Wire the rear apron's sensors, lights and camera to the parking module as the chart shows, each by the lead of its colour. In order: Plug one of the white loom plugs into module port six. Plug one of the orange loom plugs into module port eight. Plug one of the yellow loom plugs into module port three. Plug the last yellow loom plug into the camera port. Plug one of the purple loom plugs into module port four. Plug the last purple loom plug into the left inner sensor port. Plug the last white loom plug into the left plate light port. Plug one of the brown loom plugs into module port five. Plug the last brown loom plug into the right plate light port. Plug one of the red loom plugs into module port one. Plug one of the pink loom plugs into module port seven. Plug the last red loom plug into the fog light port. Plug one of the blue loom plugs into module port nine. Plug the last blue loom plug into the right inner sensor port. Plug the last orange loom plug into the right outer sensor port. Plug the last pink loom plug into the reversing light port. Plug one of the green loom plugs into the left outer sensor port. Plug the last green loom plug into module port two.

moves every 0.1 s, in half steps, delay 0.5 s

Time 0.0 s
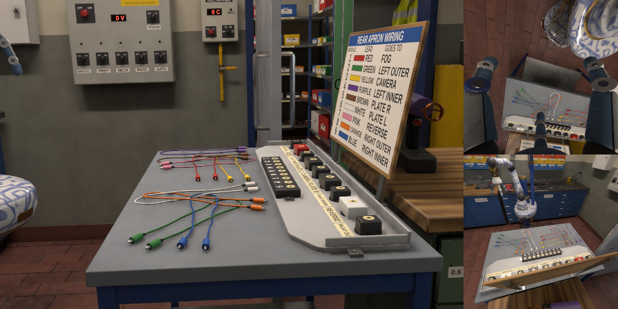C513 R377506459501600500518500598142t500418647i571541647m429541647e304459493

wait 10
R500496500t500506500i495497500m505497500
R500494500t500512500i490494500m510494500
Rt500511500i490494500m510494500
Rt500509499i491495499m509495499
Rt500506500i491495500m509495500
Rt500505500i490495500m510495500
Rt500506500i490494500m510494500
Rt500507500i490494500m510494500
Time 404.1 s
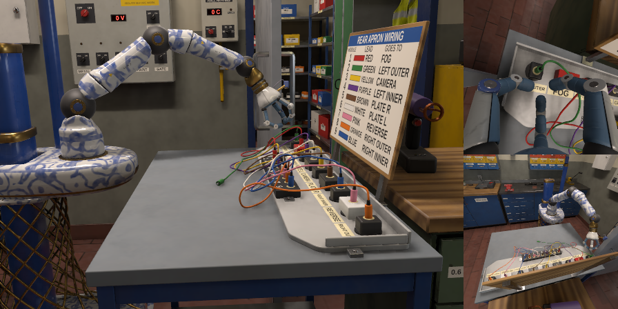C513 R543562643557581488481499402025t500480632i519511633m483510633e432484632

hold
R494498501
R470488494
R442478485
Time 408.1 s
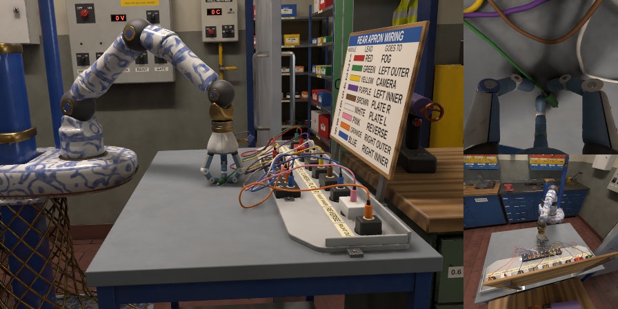C513 R492591548500600499499499400023t500480632i517510632m483510632e432487585

Ri496498501m504498501
R498502499t500504500i496498500m504498500
Rt500504500i496498500m504497500
Rt500504500i496498500m504497500
Rt500504500i501500500m499500500
Rt500504500
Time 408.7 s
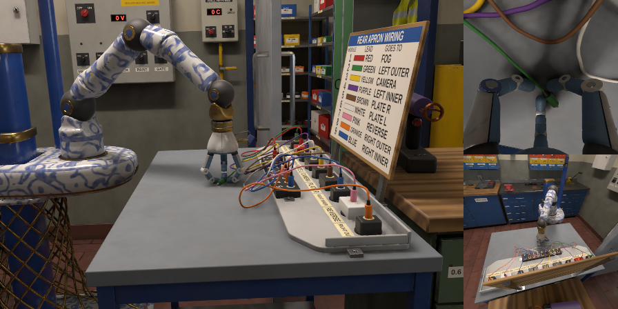C513 R492591548500600500499500400019t500483632i515509632m485509632e432487585

Rt500504500m498502500
Rt500504501
Rt500504501i501500501
Rt500504501
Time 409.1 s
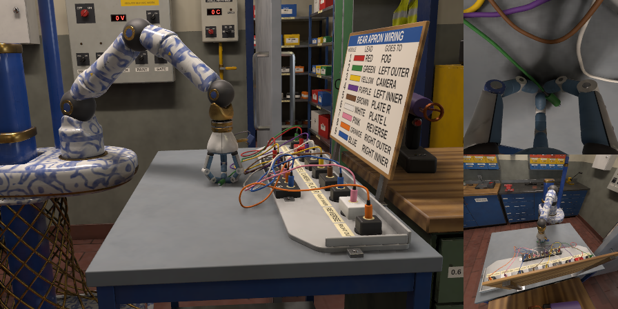C513 R492591548500600500499500400010t500488632i512507632m489506632e432487585

Rt500504501
Rt500505500
Rt500501500i499499500m501499500
Rt500502498i496497498m504498498
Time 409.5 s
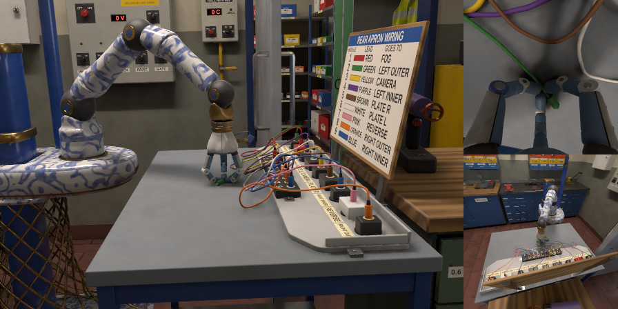C513 R492591548500600500499500400009t500493632i513508632m487507632e432487585

hold
R500496500i496497498
R500488500
R498482499m502499499
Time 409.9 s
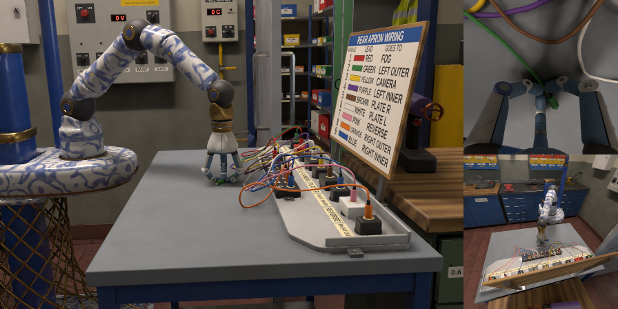C513 R492591548500600500499500400006t500498633i513509632m487508632e432487585

R498476499
R500468500
R500464500
R500476500
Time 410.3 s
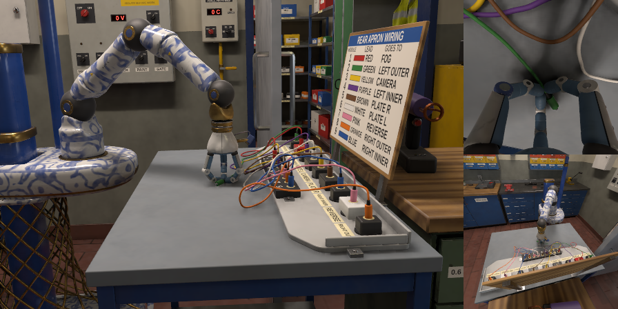C513 R492590548500600500499500400004t500497632i512508632m489506631e432486585

R500492500
hold
hold
R500462500
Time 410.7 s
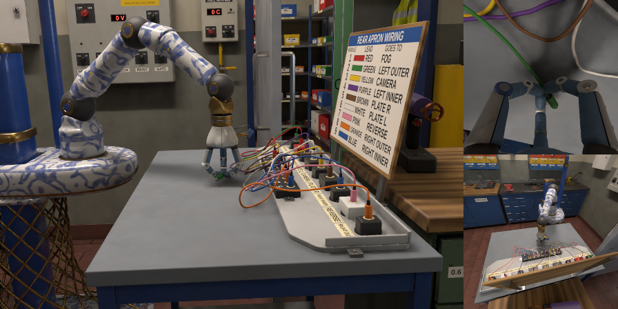C513 R492584548500600500499500400003t500497632i512508632m489506631e430484586

R500420500501500498500
R503392507507502493500
R513380513515504489500
R535386526525508481500
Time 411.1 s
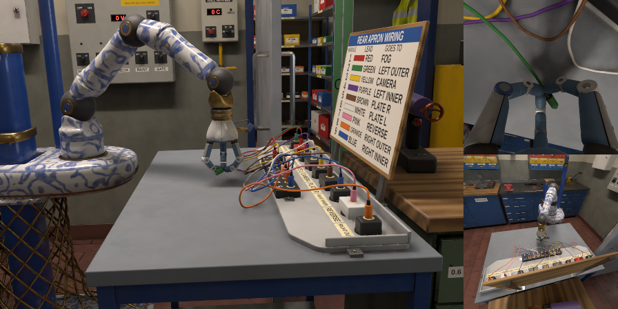C513 R492582548500600500499500400003t500497632i512508632m489506631e430483586

R558404542534510475500
R583440556543512469500
R600472566548514465500
R608490569554514464500
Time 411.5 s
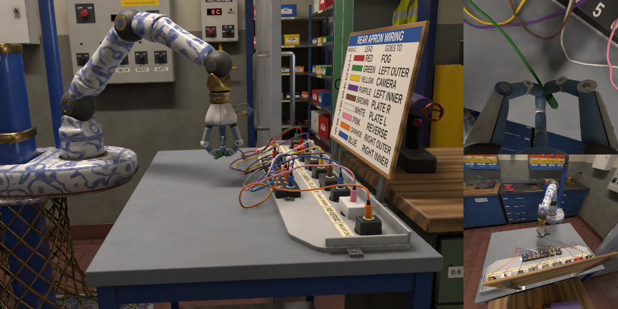C513 R493564549504600503498503400003t500497632i512508632m489506631e423477588

R611496568555514465500
R612498567554514467500
R610502565551512467500
R589526551545510473500
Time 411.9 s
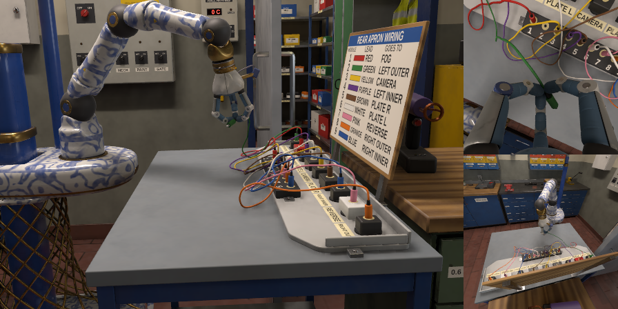C513 R508547560525593528494530405003t500497632i512508632m489506631e423479583

R561554527536508479500
R527572504525504485500
R499576487514502490500
R486564481508502496500
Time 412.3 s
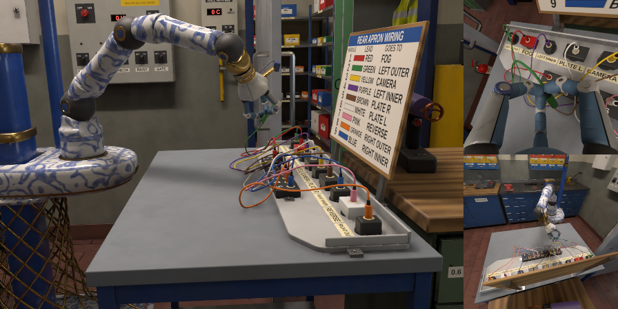C513 R532545576548568556497565424003t500497632i512508632m490506631e431491576

R487546487504502498500
R492526494
hold
R500500500
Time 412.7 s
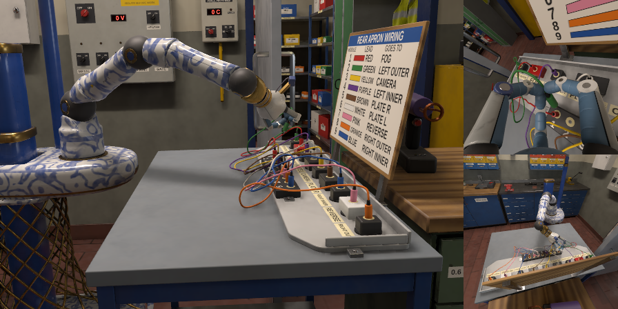C513 R542556581557547567504580440003t500497632i512508632m490506631e435503568

hold
hold
R489508488
R480518476
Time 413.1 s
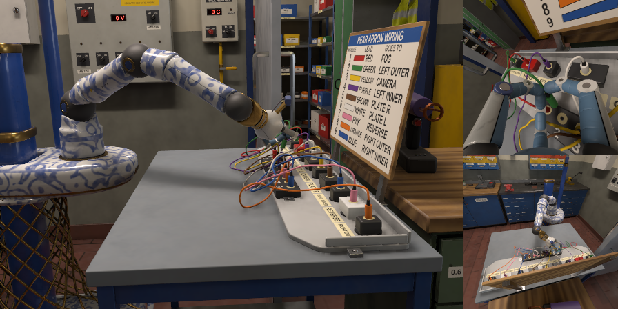C513 R540564578559544568505581442003t500497632i512508632m490506631e434505566

R484522484
R494520501
R499522509
R497522508499500502500
R495514504493500507500
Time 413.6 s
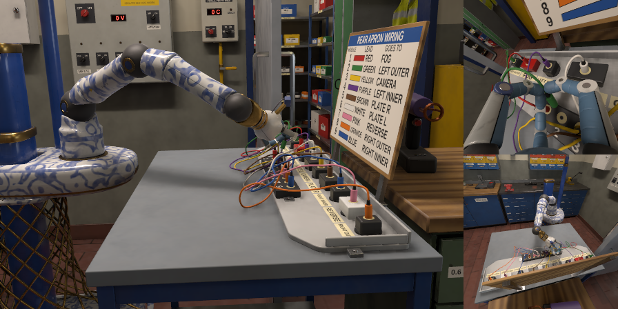C513 R539565576559545567505581442003t500497632i512508632m490506631e433505564

R492506497485500511500
R490500493478500519500
R488498489471500524500
R488498489470500526500t500502499i498498499m501500500
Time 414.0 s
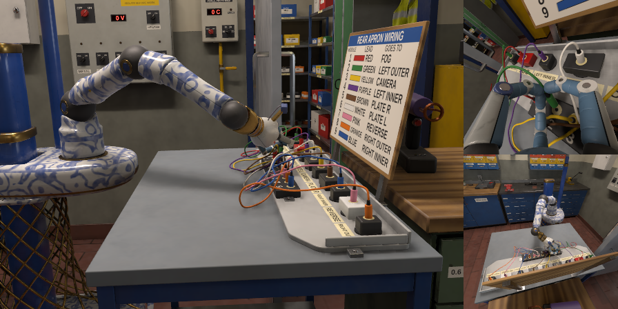C513 R537570576559545567505581442003t500497632i512508632m490506631e434506564

R489498488470500526500
R489500488473500525500
R490500490477500523500i497499499
R495500494485500514500
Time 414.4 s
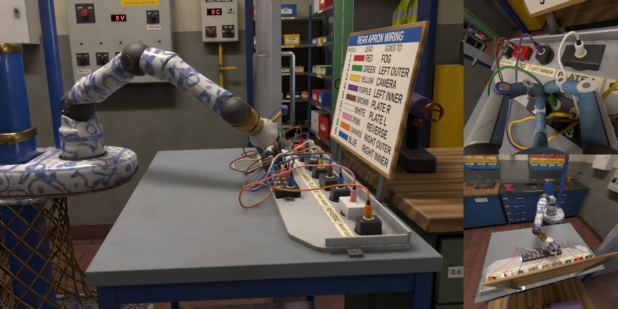C513 R535572575553559561497573432003t500497632i512507632m490506631e435501570

hold
Rm502499499
Rt500503498i496498498
R501504503t500504498i495498497m503498498
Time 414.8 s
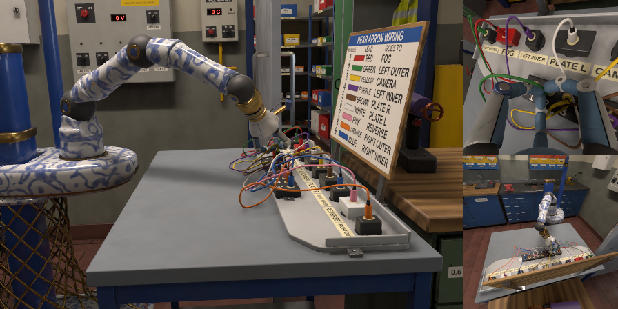C513 R533572572541579547485556419003t500497632i512506632m489506631e438498578

R501508503t500506496i492496495m506497496
R499514502i491495495m507496496
R499520502t500507495i491495494m507496495
R499524504i490494494
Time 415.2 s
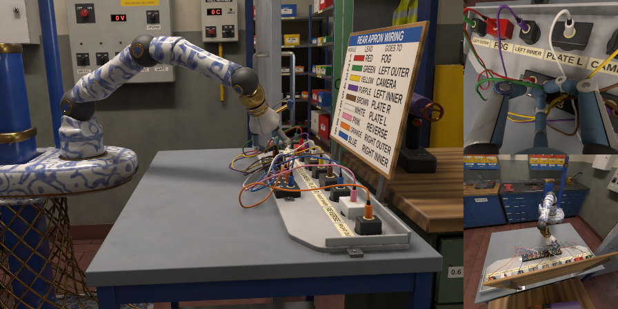C513 R532572572537582543482552416003t500497632i512507632m490506631e438498579

R502526508t500508495i489494493m507496494
R505528511m507496495
R508530506t500509495m508496494
R508526498
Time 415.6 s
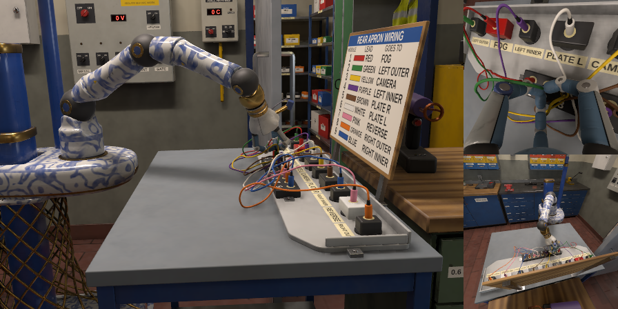C513 R532572572538582543482552416002t500497632i512507632m491505631e438498579

R503524492
R501524491
R498524496t500511495i488494493m509496494
R496524499t500511494i487494492
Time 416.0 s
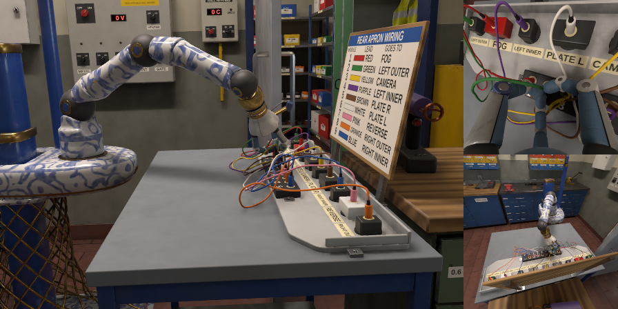C513 R532574573538582543483552416002t500496631i512506631m492504630e439499579

R499524502
R503524502
R503524499
hold
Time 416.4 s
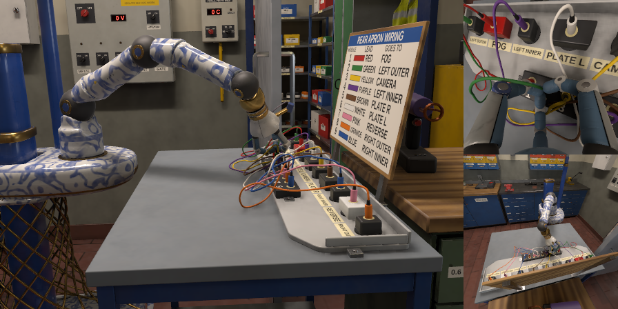C513 R532574572538582543483552416002t500496631i512505631m492504630e439499579

R502524497502500501500
hold
hold
R501510498t500509496i489496495m507497496
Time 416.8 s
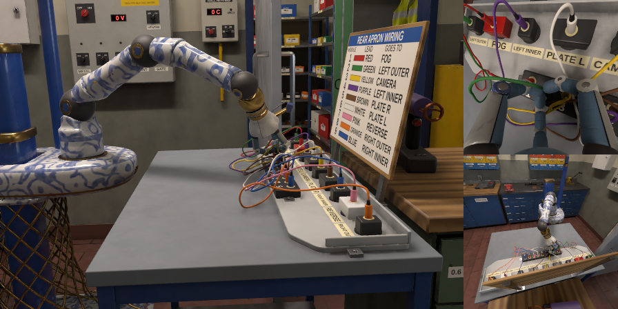C513 R532574572538582543483551416002t500496631i512505631m492504630e439499579

R501500498t500508497i491497496m505498497
R503496499t500507498i493497497m504499498
R501496498t500506498i494497497m503499498
R501498498t500500499i497499498m500500499
Rt500490499i502501499m495503500
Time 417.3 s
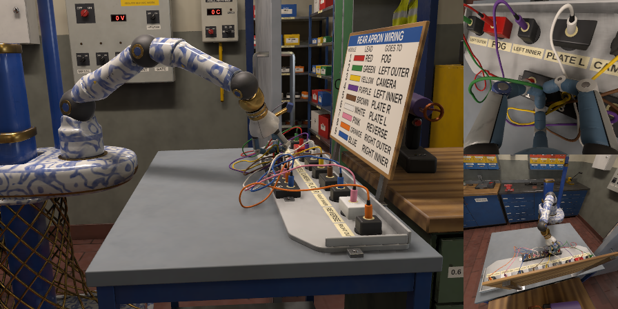C513 R532574572538582542483551416002t500496631i512505631m492504630e439498579

Rt500484501i505504500m492504501
Rt500484501i505505501m493504502
Ri504503501
Rt500497500
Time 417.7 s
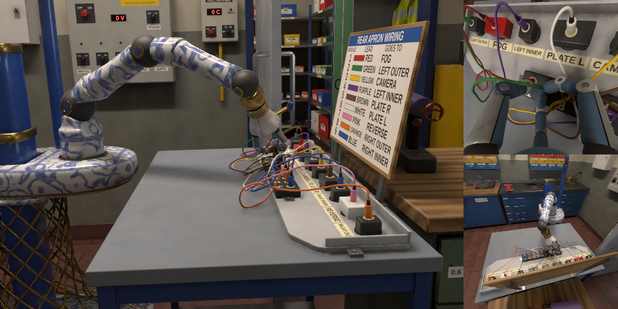C513 R532573572537582543482552416002t500497633i512506632m491505631e438498579

hold
Rt500501500
hold
R497496498
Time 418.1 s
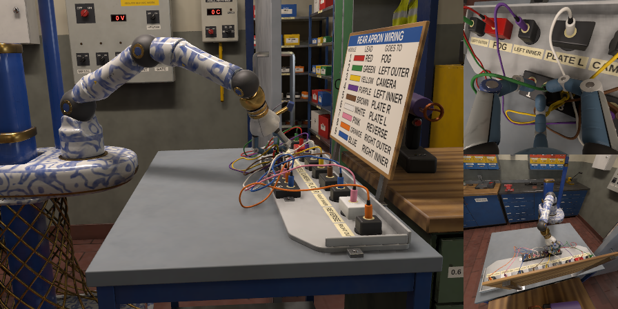C513 R532573572538582543482552416023t500480633i517510632m484509632e438498579

R481480485
R463464470
R437460457
R420466448
R415474447
R425482454
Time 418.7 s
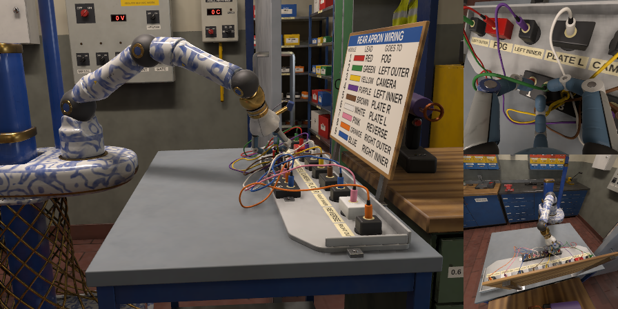C513 R531571571538582543483552416023t500480633i517510633m483509633e437497579

R458492473
R485498490
hold
hold
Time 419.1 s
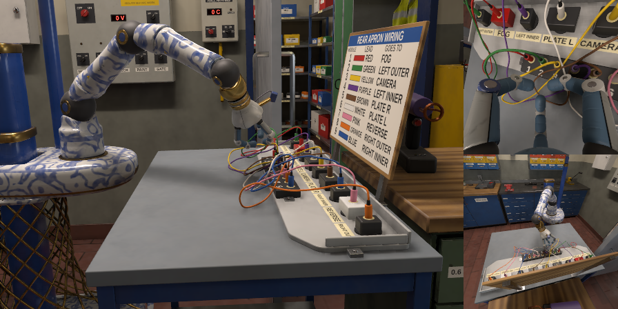C513 R515564560538582543483552416024t500480633i518510633m483509633e427486576

hold
R475496495505500496500t500497500i502501500m497502500
R449492489511500491500t500492500i507504500m493505500
R441492487520500482500t500488501i511506502m488507502
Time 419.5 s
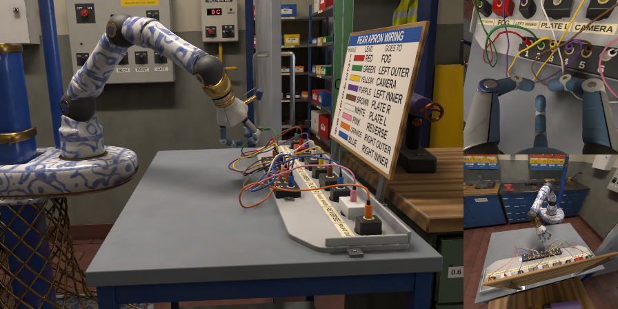C513 R509563557538582543483552416024t500480633i518510633m483509633e424484574

R450500488527500475500t500487506i514508509m486508509
R456506490532500471500t500486512i514508512m486508512e455510442
R460508492532500471500t500490510
R461510490532500471500
R458512491532500471500
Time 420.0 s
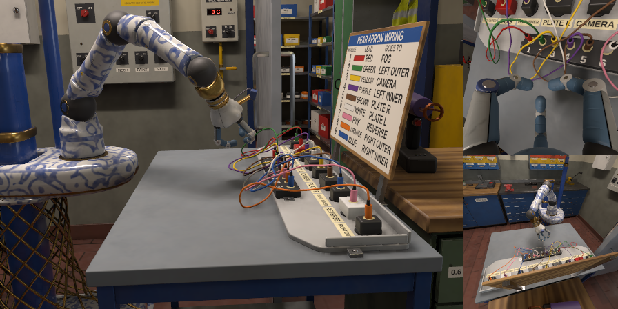C513 R503562555542577547485557419034t500475633i521512633m479512633e417480571

R456514490526500476500
R460512492517500485500t500499500
R476508496508500491500t500499500
hold
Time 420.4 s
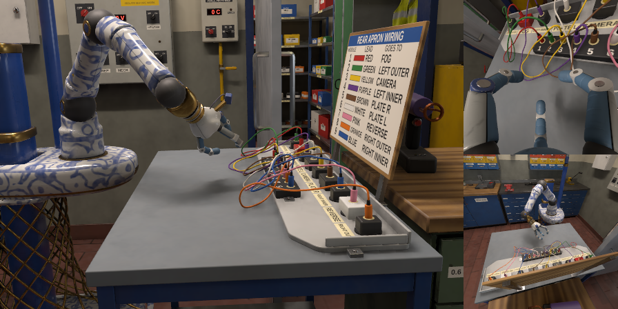C513 R494562554556555562499575434068t500459645i537521645m463521645e408484559

hold
R500500500
hold
hold
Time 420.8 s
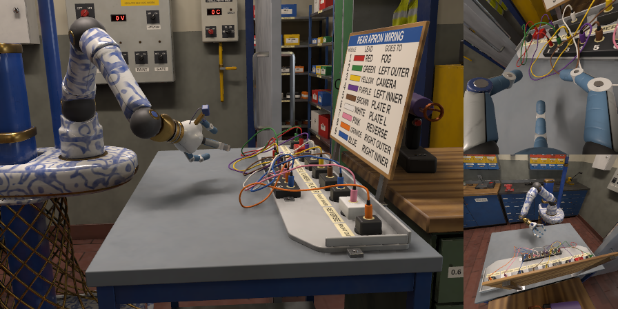C513 R485565552563535569511584447070t500458645i537522645m463522645e404488552

hold
hold
hold
hold
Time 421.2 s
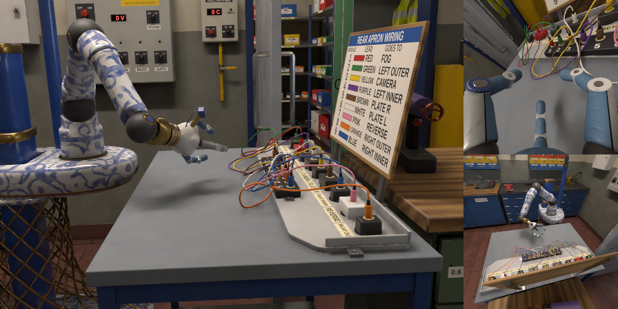C513 R485565552563534569512584448070t500457645i537522645m463522645e403488552

hold
hold
hold
hold
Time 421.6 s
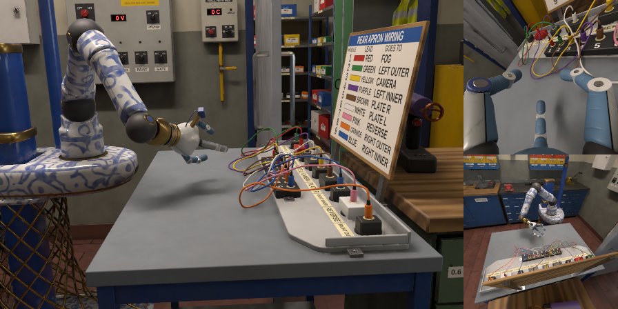C513 R485565552563534569512584448070t500457645i537522645m463522645e403488552

hold
hold
hold
hold
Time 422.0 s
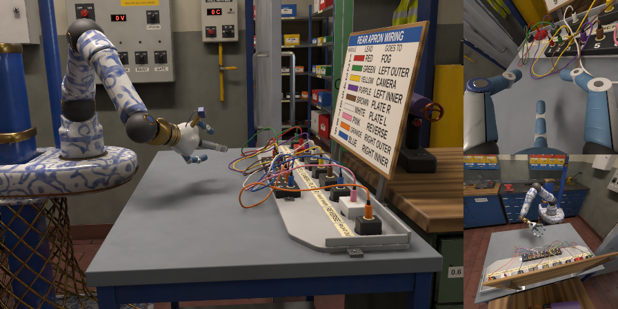C513 R485565552563534569512584448070t500457645i537522645m463522645e404488552

done
